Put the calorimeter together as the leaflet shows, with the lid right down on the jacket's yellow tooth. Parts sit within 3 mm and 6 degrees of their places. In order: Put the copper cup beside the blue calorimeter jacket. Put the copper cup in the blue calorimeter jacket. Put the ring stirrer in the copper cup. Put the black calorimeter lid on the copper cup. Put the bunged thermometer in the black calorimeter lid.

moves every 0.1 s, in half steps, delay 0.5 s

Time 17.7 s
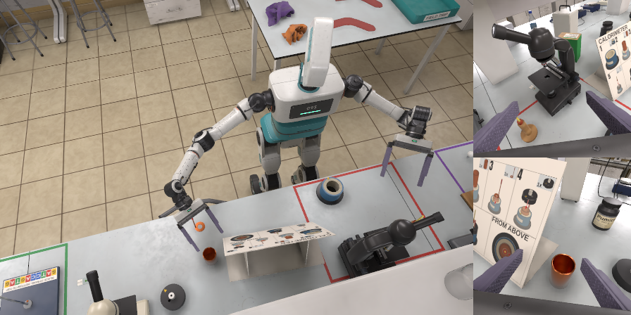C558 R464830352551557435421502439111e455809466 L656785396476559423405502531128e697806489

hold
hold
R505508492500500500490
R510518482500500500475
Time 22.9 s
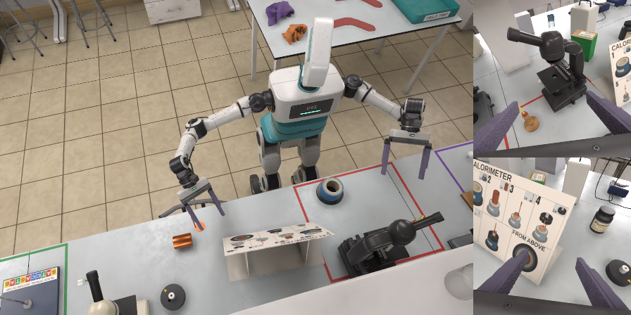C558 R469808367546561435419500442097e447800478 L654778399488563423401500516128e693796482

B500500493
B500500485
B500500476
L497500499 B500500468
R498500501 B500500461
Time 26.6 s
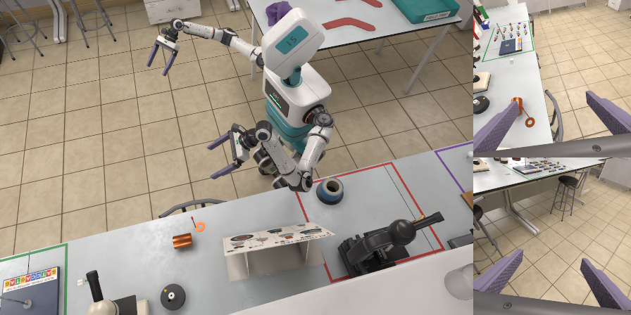C558 R383808584452561437421500561110e482800639 L468778418423563489487500599128e559796405

B562500499
B562500499
B558500500
B551500500
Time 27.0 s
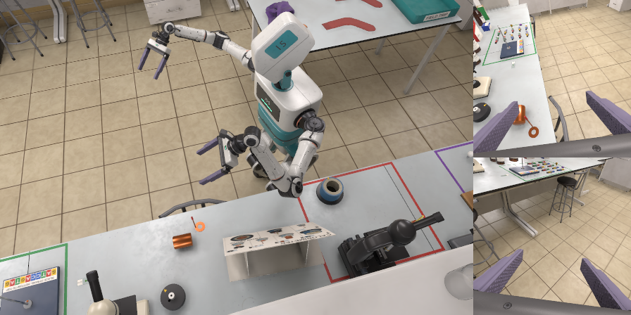C558 R369808577452561437421500561110e471800633 L454778411423563489487500599128e548796399

L503498501 B541500500
B529500499
B516500500
B505500501
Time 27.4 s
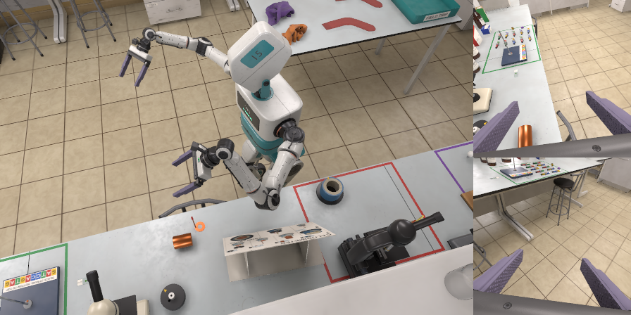C558 R346809564451561438421500561110e448800620 L430778398423563490487500599128e524796386

B499500506
B498500512
B500500520
R498500497 L501502497 B501500527
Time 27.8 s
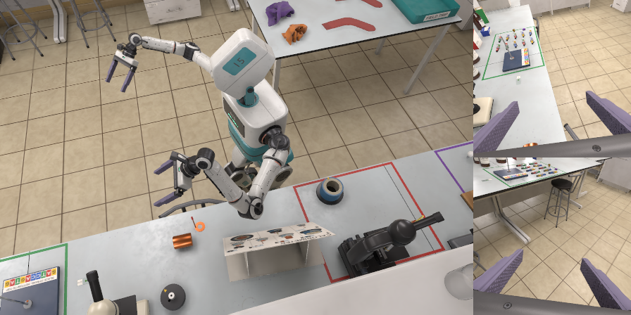C558 R331809556452561438421500561110e432800611 L415778390423564490487500599128e508796377

B501500534
R501500497 B500500540
B500500547
L502500499 B500500553
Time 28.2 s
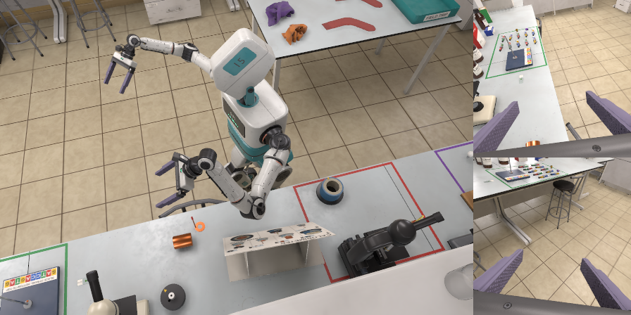C558 R330808552453561436419500559110e429800609 L419778388423563488485500599128e509796376

R499500498 B500500558
B500500562
B500500567
B500500571
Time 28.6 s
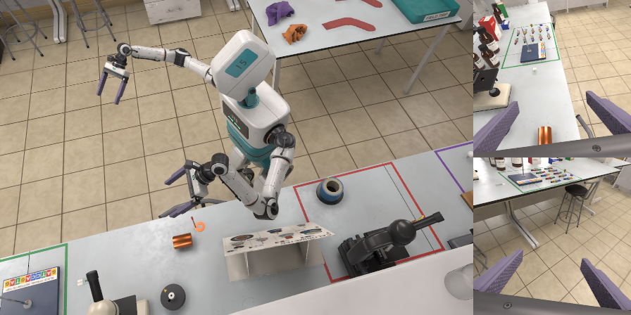C558 R326808530460561431413500550110e419800599 L432778377425563480474500597128e522796375

R501500497 L502500499 B500500575
B500500578
B500500581
B500500582
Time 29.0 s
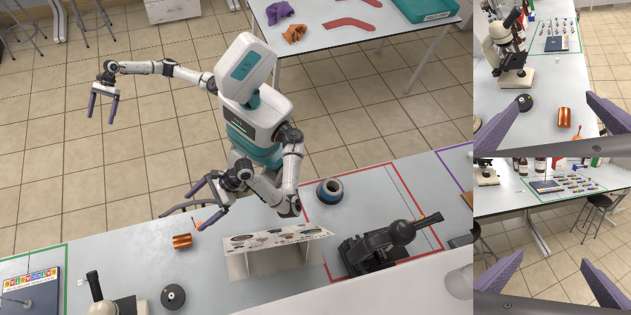C558 R325808494473561425406500533110e404800580 L457778363430563467457500590128e545796377

B500500583
B500500584
B500500584
B500500583
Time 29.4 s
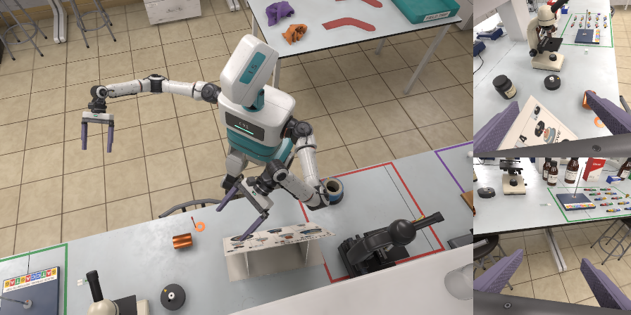C558 R333809449491561421401500511110e391800551 L492778352440563451437500578128e573796386

B500500582
B500500581
B500500578
B500500575
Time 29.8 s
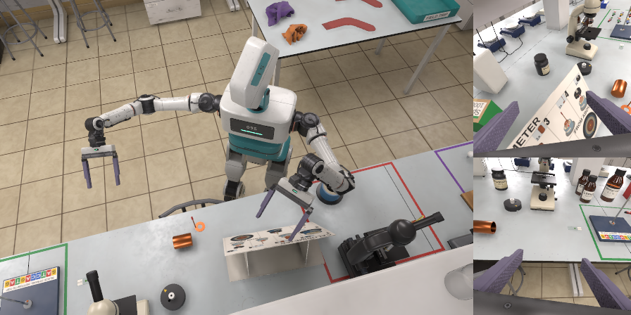C558 R353809403511561422401500485110e383800517 L532778349454563438420500560128e602796403

B500500571
B500500567
R498498501 B500500562
B500500558
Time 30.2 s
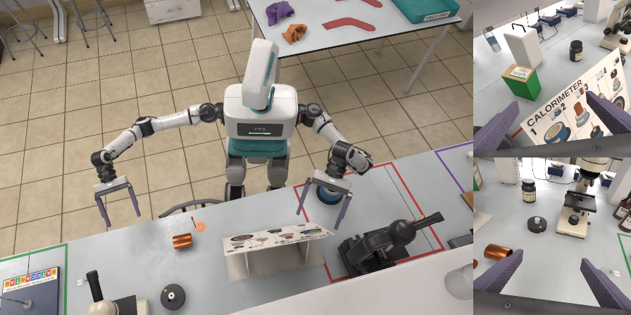C558 R384809365530561427408500461110e385800482 L570778356471563428407500538128e625796426

L499500498 B500500552
R498500501 B500500546
B500500540
B500500534
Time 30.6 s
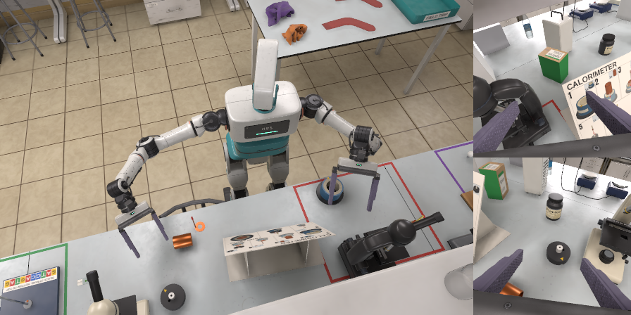C558 R417808339545561435418500443110e393800453 L601778370486563424402500518128e640796450

B500500527
R498500501 L497500499 B500500520
B500500513
R496500500
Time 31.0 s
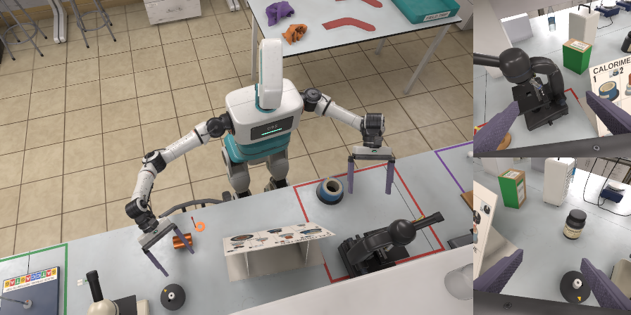C558 R443808325554561443428500431110e403800433 L620778383498563423400500502128e647796470

L499500498
hold
hold
hold
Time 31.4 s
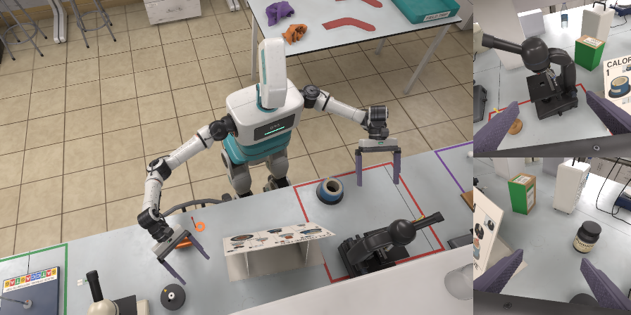C558 R457808320559561447433500426110e410800423 L629778391504563423400500495128e649796481

R496502505501504502500 L510506494
R489504513505510504500 L523512484
R483508526510518508500 L542520473500498500500
R478512534512524512500 L553524464500496500500
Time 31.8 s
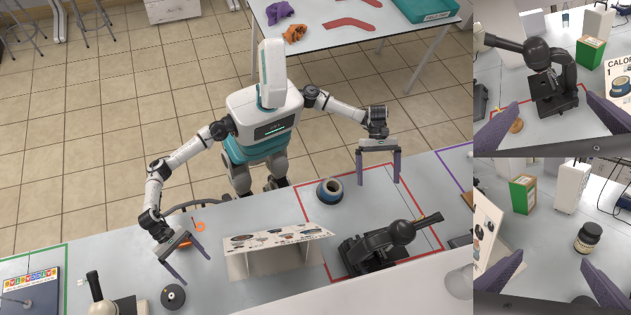C558 R457808319559561447433500425110e411800422 L629778391505563423400500494128e650796481

R475516540514528512500 L547522470
R472516542516530511500 L530514480
R471514545515532510500 L515506491
R471514545515532510500 L505502497
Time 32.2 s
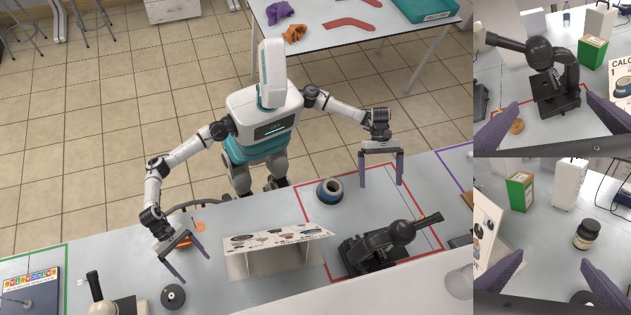C558 R456809321555564446429500429110e409799424 L633779389505563423400500494128e650797482

R471516545519530508500
R472514542520530507500
R474514541520530507500
R475516540520530507497
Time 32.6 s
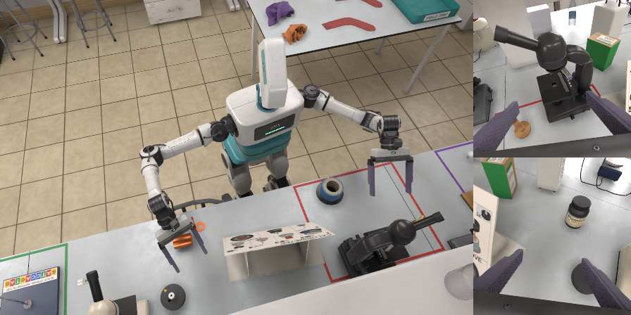C558 R450812330536574443416500446110e403790434 L641784383506564423400500493128e650798482

R476514538519530505500
R477514535521530504500
R477514532521532504500
R478516529520532502500
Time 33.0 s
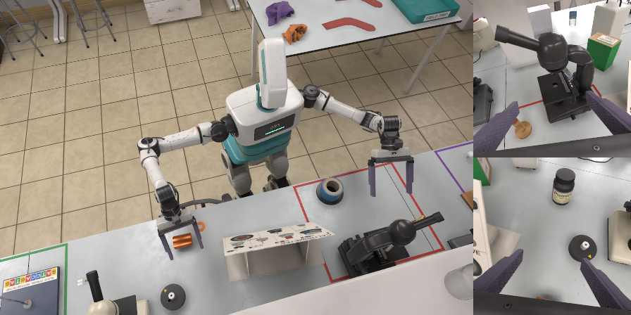C558 R444815340518583447405500467110e401783440 L642784383506563423400500493128e650798482

R480516528521530499500
R480514526522530498496
R481514523522530498500e529556450
R485514521521530497500e519520470
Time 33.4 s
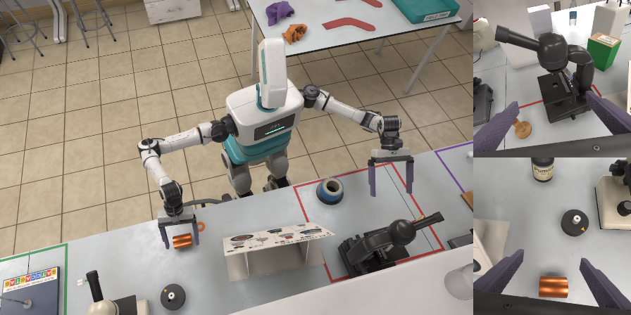C558 R439818348504590457401500490107e401784439 L642784383506563423400500492128e650798482

R486512520520530498500e510498482
R489512516519528496496e506482490 Le502500499
R487514513519528493500e502474496 Le502500499
R487514513518530491500e501476497 Le502500499
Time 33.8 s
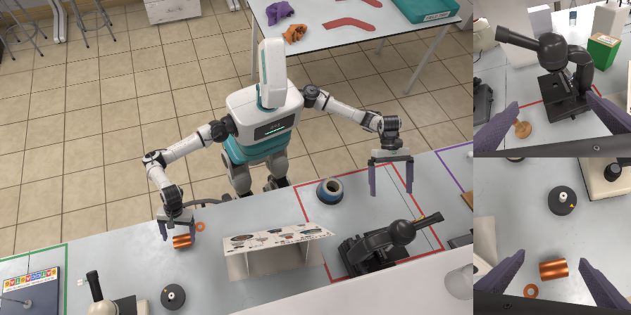C558 R435821353497596472401501513103e405795430 L642784383506563423400500492128e650798482

R487516513518532491500e501480497 Le502500499
R488516512516532492500e502484496 Le502500499
R489516509515530491500e504490495
R491518508516530488497e504492495 Le502498499
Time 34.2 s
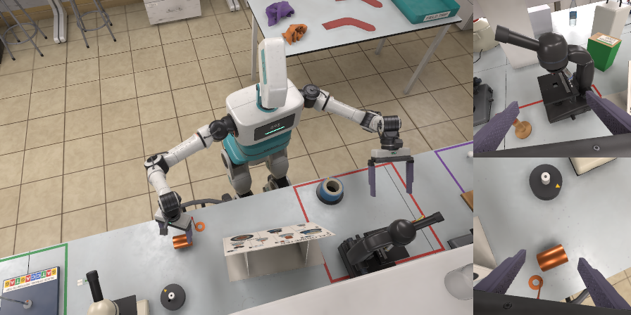C558 R431824357495599487406500535099e408796425 L642784383506563423400500492128e650798482

R491520505515530486500
R492520502513530487500
R492520502513530487500
R492520502512532486500
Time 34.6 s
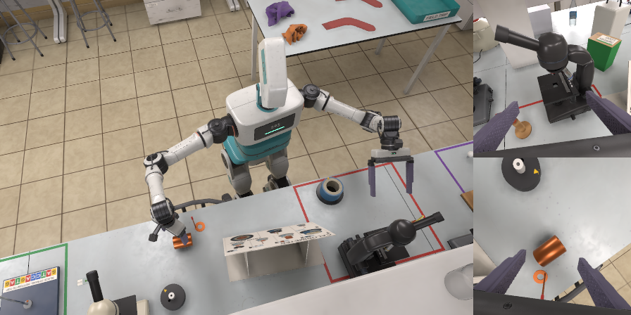C558 R429827360500600501417500556099e408791425 L642784383506563423400500493128e650798482

R493522500510532485500
R492522498510530485500
R491522496510530485500
R492522495509532483500
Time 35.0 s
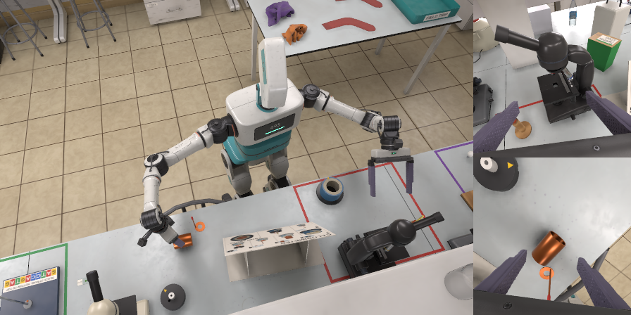C558 R427832361512599511432500574096e409790424 L642784383506563423400500493128e650798482

R493520497507530484500
R493518497505528485500
R495514496503522489500
R496510498502514492500
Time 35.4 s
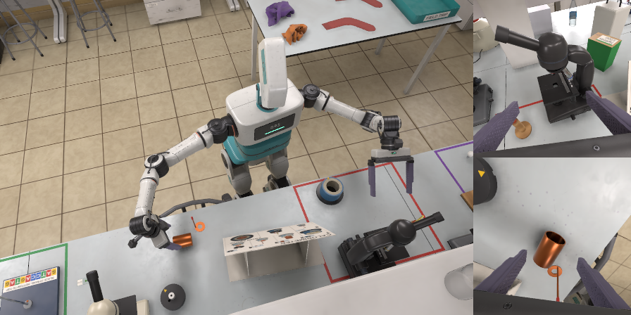C558 R425836361526595515452500588096e409791423 L642784383506563423400500493128e650798482

hold
R500502500
R500500500500500500500
R500500500
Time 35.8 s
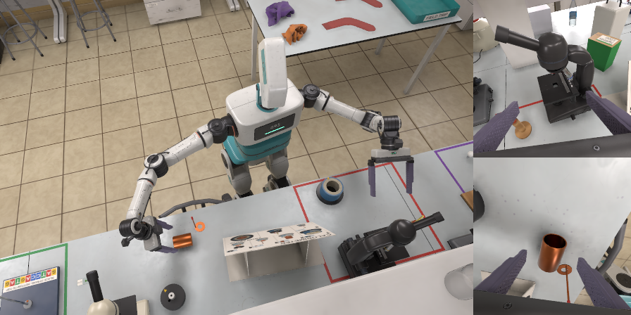C558 R424840360540591512472500596096e409792425 L642784383506563423400500493128e650798482

R500502500500500500489
R501506502500502500500
R503512505500502500482
R503518505500502500500
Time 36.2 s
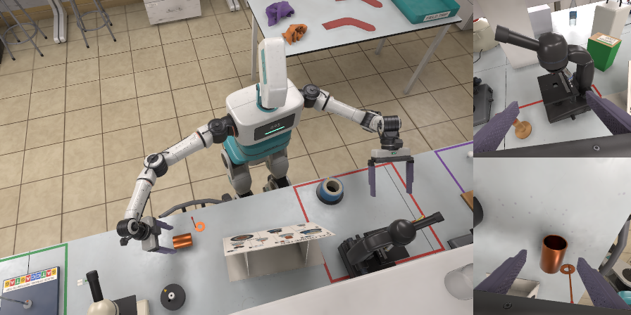C558 R424841360543590511476500597096e408793425 L642784383506563423400500492128e650798482

R502520503500502500500
R501524502
R500528500
R500532500
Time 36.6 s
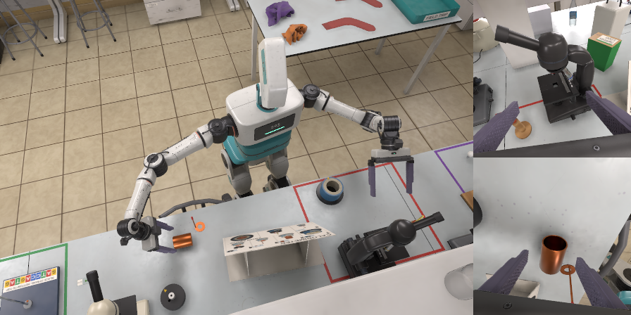C558 R424842360543589510477500597080e408793426 L642784383506563423400500492128e650798482

R500534500
R500532500
R500526500
R500520500
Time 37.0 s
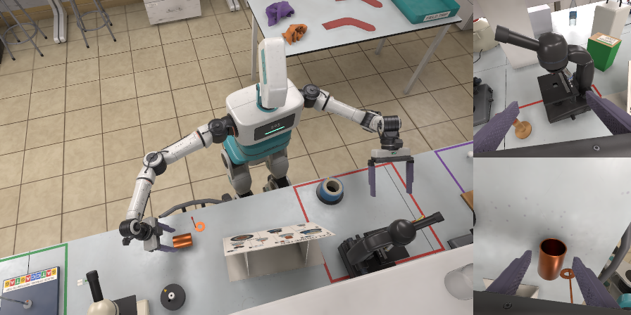C558 R424847361544589510478500598078e406793428 L642784383506563423400500493128e650798482

R500514500
R500508500
hold
hold
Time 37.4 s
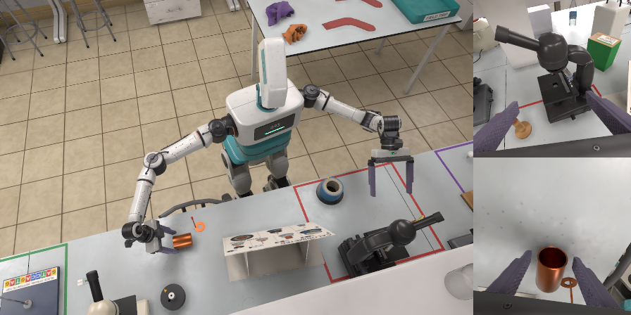C558 R424854361544589510478500598078e406794428 L642784383506563423400500493128e650798482

R500500500500500500468
hold
hold
hold
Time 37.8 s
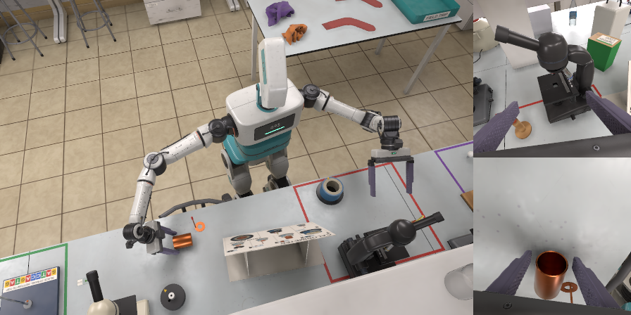C558 R424857361544589510478500598078e406794428 L642784383506563423400500492128e650798482

hold
hold
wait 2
R500486500
R502468499
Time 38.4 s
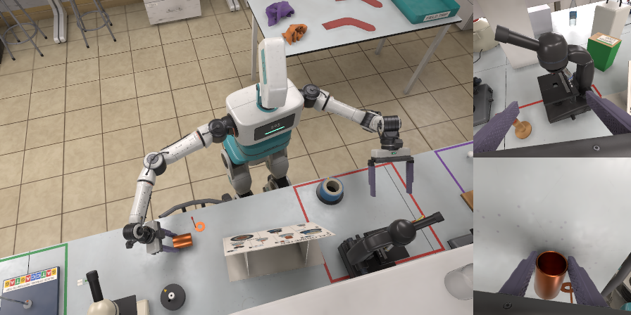C558 R424857361544589510478500598058e406794428 L642784383506563423400500492128e650798482

R509448499498496501500
R522436501498492504500
R542438500498484508500
R560448499497474514500
R571452497496470516500
R573450498493470516500
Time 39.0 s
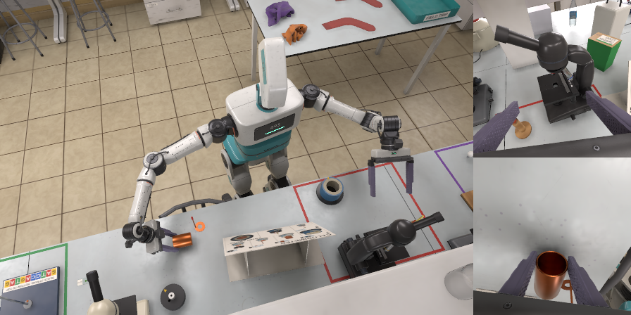C558 R424854361543590510478500598058e406794428 L642784383506563423400500492128e650798482

R573450498492468514500e525486468 Le502500499
R573450498492468514500e529484466
R575448497489468513500
R577452496489468513500
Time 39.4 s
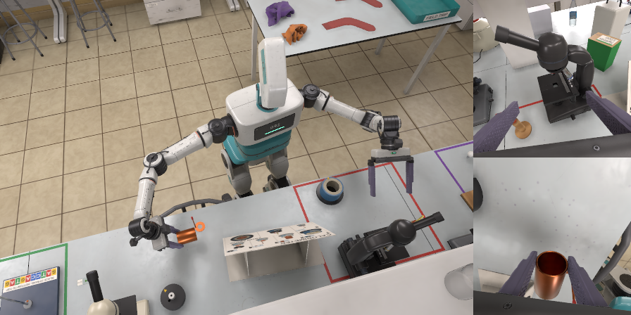C558 R432841360536593513466500594058e408793426 L642784383506563423400500492128e650798482

R575454497489470513500e539470465
R574456500488470512500e536460471
R574458503487468510500e533462478
R573462505486468511500e537468476
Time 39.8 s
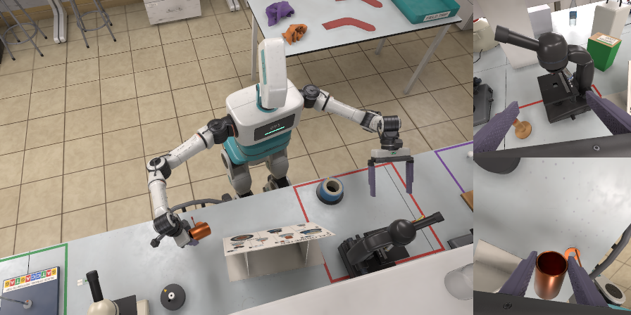C558 R448830360520597513445500584058e413790418 L642784383506563423400500492128e650798482

R571466506485468509500e534464482
R571470509486468508500e531458489
R570472512485468506500e528456492
R572476515485468506500e529456494
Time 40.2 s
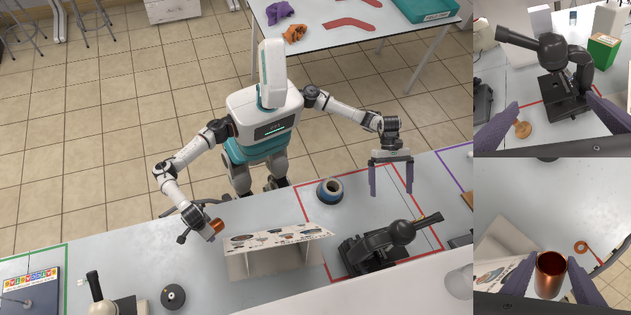C558 R465820359507599508427500568058e422784411 L642784383506563423400500492128e650798482

R571480518484468505500e526452501
R570484519484470505500e525462499
R569486522483470503500e525478495
R570490523485468502500e524486493
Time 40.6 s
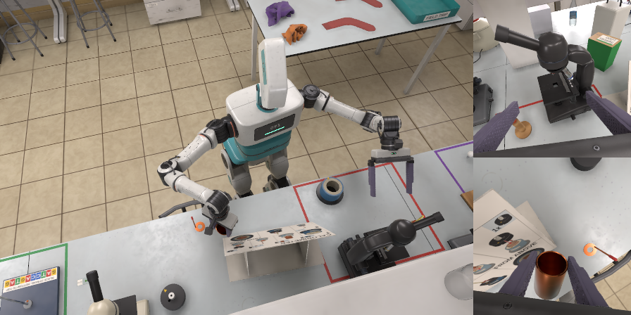C558 R480813361498600497413500549058e429776407 L642784383506563423400500492128e650798482

R568494527484468500500e525486495
R570496531484468500500e523484496
R569498533484468500500
R569500533483466499500
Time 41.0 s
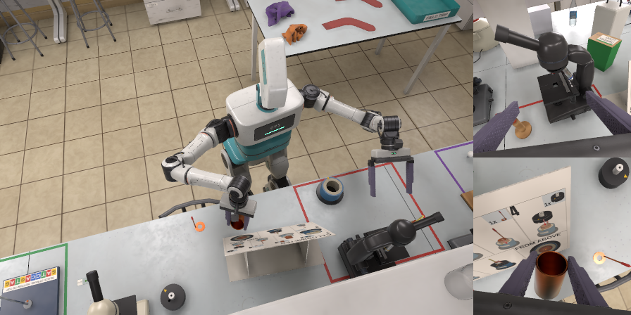C558 R496809364495599484404499527058e435767406 L642784383506563423400500492128e650798482

R569502533485466498500
R570500535484468496500
R573502536484468496500
R573504536485468495500
